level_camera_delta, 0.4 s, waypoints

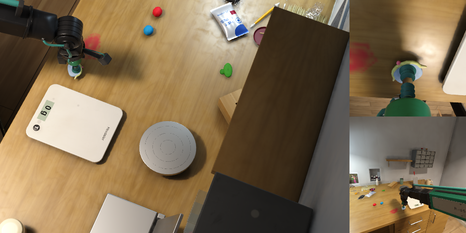R -190 1450 781, 0 100 0, -3 0 -100, 0. Camera 1468, 5 91 41, 100 -6 0

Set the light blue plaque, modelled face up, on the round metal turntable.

R499460501
